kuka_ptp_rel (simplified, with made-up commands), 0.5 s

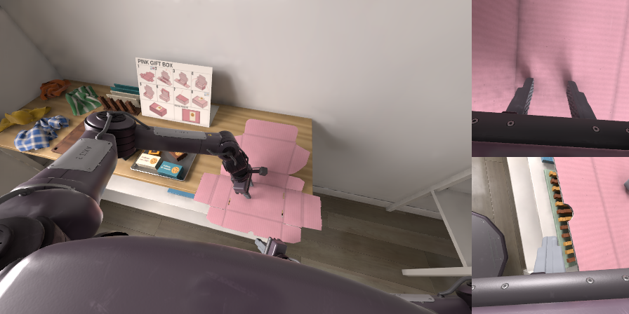R joints 28 50 -116 116 38 -33 -10, 244 -48 833, 49 47 -73, 86 -15 48, 0. L joints 71 29 -104 92 -51 -8 57, 427 21 877, -1 -31 -95, -100 2 0, 46. Torso joints 852. Base. Head 12 55. Camera 121 15 1552, 56 12 -82, 21 -98 0

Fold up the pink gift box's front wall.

R: PTP_REL {A1 0.50, A2 -1.26, A3 1.13, A4 -0.60, A5 -1.61, A6 -1.14, A7 1.08}
L: PTP_REL {A1 0.01, A2 0.03, A3 0.00, A4 0.06, A5 0.00, A6 -0.03, A7 0.02}
